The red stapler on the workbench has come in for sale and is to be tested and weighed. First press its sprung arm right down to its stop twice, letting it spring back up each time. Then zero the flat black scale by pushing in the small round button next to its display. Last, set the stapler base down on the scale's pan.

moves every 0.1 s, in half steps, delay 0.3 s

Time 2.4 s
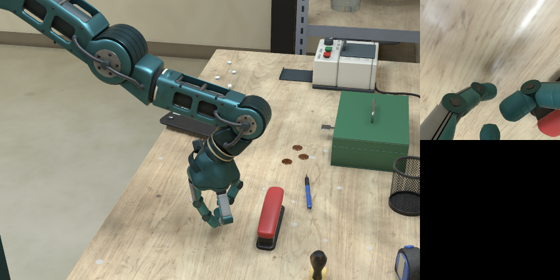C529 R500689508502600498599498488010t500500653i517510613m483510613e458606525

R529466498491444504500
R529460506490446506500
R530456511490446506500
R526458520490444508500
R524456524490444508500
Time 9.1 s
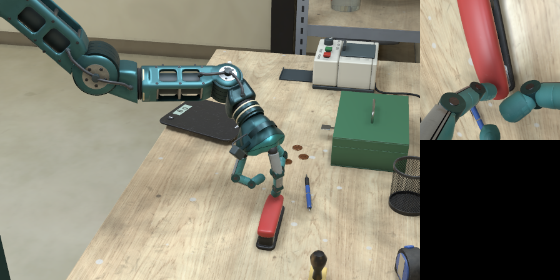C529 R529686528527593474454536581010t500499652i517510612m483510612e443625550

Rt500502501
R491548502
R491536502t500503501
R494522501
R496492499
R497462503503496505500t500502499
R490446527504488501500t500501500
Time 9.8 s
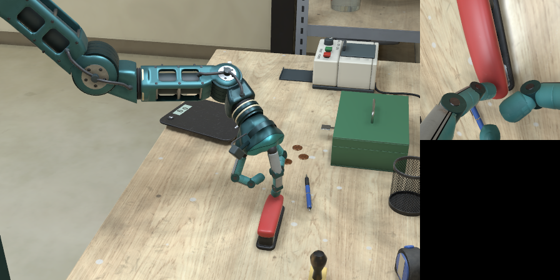C529 R529685528526593475454535582010t500499654i517510612m483510612e442626550

R478444553502480498500
R461456575502474498500t500500499
R448472589504472501500t500500499
R438488595505472503500
R438496597506472501500
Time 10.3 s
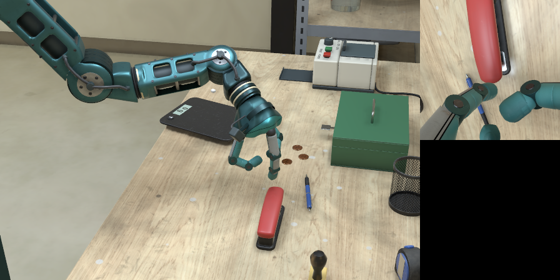C529 R526674535528594479446533577010t500501654i517510612m483510612e434632552

R438500595506472501500
R438502597506474501500
R440500597506474501500
R442502598506474501500
R441502600506472501500
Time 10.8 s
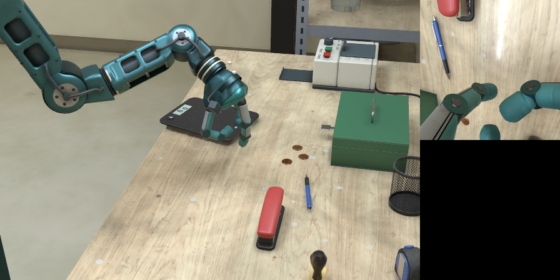C529 R511671561531595490428530562010t500501653i517510612m483510612e418638556

R443500600506472501500
R444500598506472501500
R443500600506472501500
R443502600506472501500
R445502601508472502500
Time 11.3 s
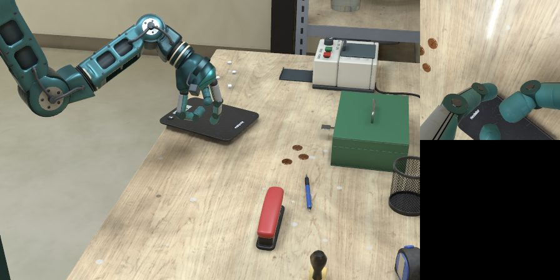C529 R495671588532595502414527544010t500501653i517510612m483510612e409641559

R448508599508472502500
R450514600508470500500
R449524591506468499500
R452532580506470501500
R461530557503476503500
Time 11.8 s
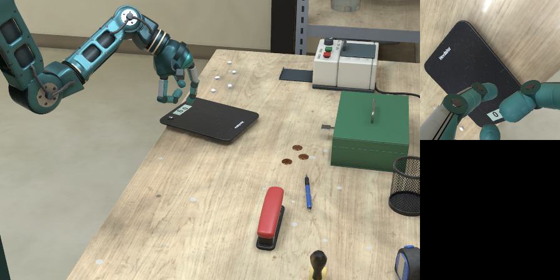C529 R481672614529595515406525522010t500501653i517510612m483510612e405641563

R473522537504484501500
R486512517502492500500
hold
hold
hold
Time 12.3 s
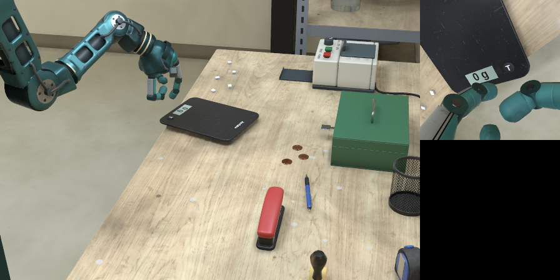C529 R471679631524594524403524503010t500501653i517510612m483510612e403641564

hold
R499512496
R497528493
R496544489
R497550487
R496548491
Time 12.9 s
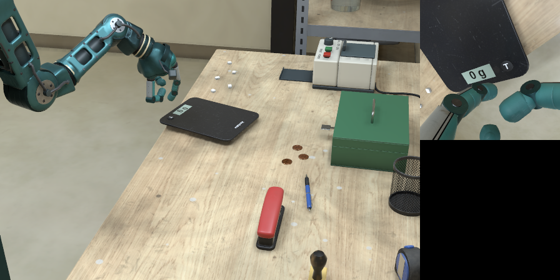C529 R471682630524594524403524502010t500501653i517510612m483510612e402641563

R499536496
R500524500
R500516500t500499500
hold
hold
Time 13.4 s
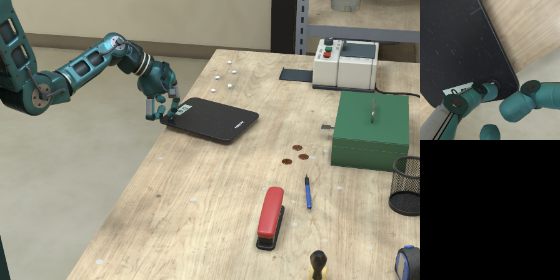C529 R470691629525594524403525503011t500502652i517510612m483510612e401642561

R498502498t500498501
R499488496t500497501
R504462491t500498501
R507444485
R508448483t500501500
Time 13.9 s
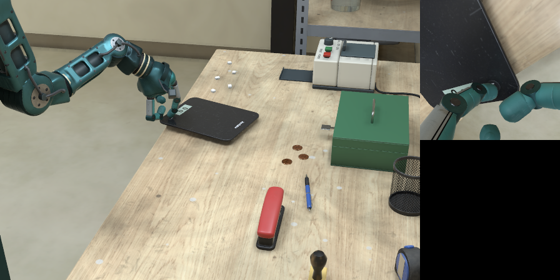C529 R470691629524594524403524502010t500500652i517510612m483510612e401642561

R505464487
R504482493
R502494498
hold
hold
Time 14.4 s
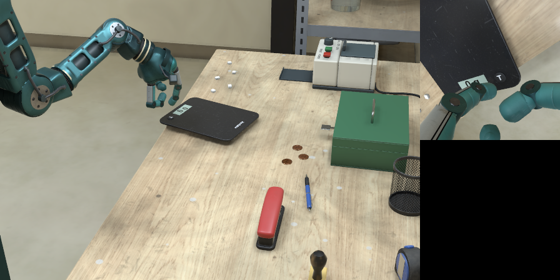C529 R472680625524594524403524502010t500500653i517510612m483510612e401642560

Rt500499500i500500501m500500501
Rt500488505i503502512m497502512
Rt500460509i518510532m482510532
Rt500439505i541524538m459524538
Rt500435496i550529526m450529526
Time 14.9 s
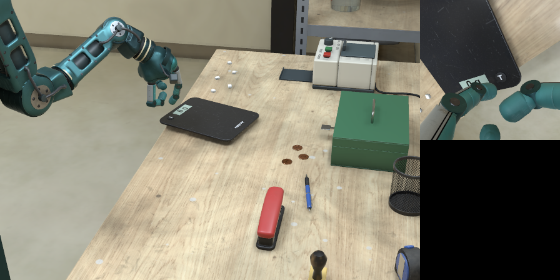C529 R472680625524594524403524502012t500497654i517510615m483510615e401642560

Rt500457493i536521510m464521510
Rt500475493i519511500m481511500
Ri507504499m493504499
Rt500494497
Rt500497499
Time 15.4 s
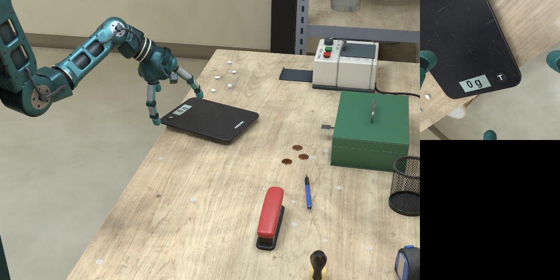C529 R472680625524594524403524503144t500421655i570540653m430540653e401642560

Rt500503500i499500500m501500500
R506490493t500515500i494497500m506497500
R514478481500504502500t500513500i490494500m510494500
R525464460501506504500t500510499i491495499m509495499
R536454440499508506500t500505499i491495499m509495499
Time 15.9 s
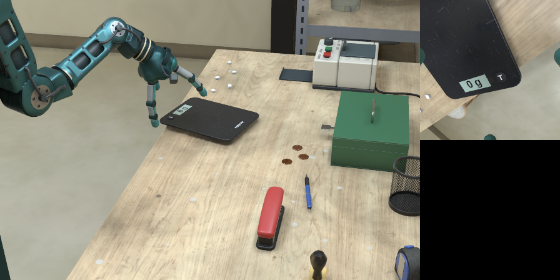C529 R472679625524594524403524502145t500421653i570541653m430541653e401642560

R545458418496510507500t500505500i491495500m509495500
R547470406496512507500t500504500i490494500m510494500
R547484398496510507500t500505500i489494500m511494500
R545492395496510507500t500507500i490494500m510494500
R548498394496510507500t500508500i491495500m509495500
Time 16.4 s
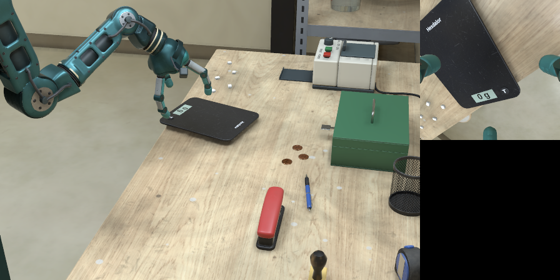C529 R481670608521595521402519510113t500434652i555532653m445532653e405642558

R549500396494510507500t500508500i496497500m504497500
R549500396495510505500t500508500i497498500m504498500
R551500397497510505500t500508500i498499500m502499500
R551500397497510505500t500502500i491495499m509495499
R553500397497510505500t500501500i499499500m501500500
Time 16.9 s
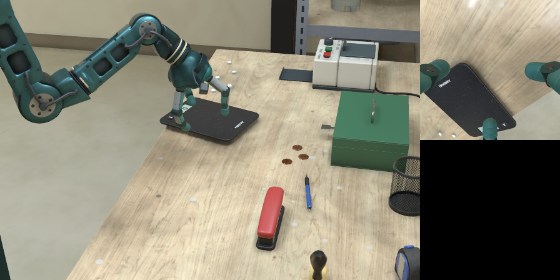C529 R493669580516597517402513518088t500445652i544526652m456526652e410641552

R551500397495510505500t500502500
R553500397495510503500
R555500397497508503500
R555500399497508503500
R555502397497510505500
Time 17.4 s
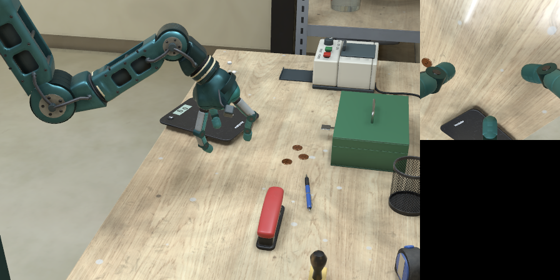C529 R507669553512598513404509526081t500450652i542524652m458524652e421638546

R555508399497510505500
R550516402497508503500
R540524409497508503500
R528524428497508503500
R517520452499506504500
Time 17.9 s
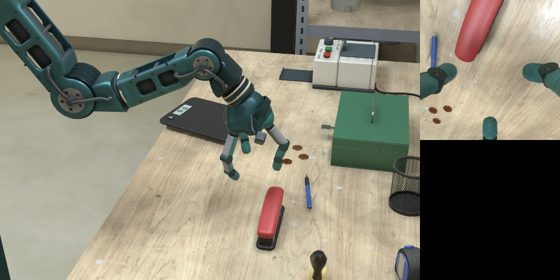C529 R522672523508599510406504534082t500451652i542524652m458524652e436630537

R505512477
R502504492
hold
hold
R496510501497500497500
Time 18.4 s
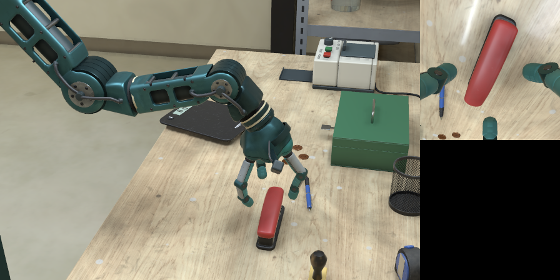C529 R525675514506599510407502537082t500451652i542524652m458524652e441625531

R494522501493498494500
R491540502490498492500
R494550501490498492500
R498558502493498494500
R502552500
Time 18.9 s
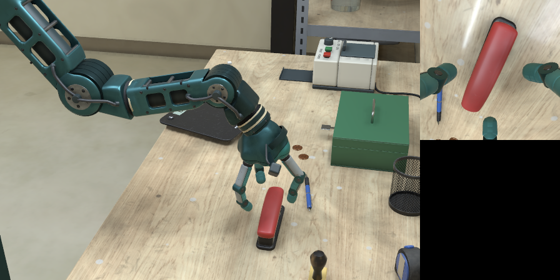C529 R524680514509599505407507536082t500451652i542524652m458524652e438628533

R504538499
R505522497
hold
R500502500
hold
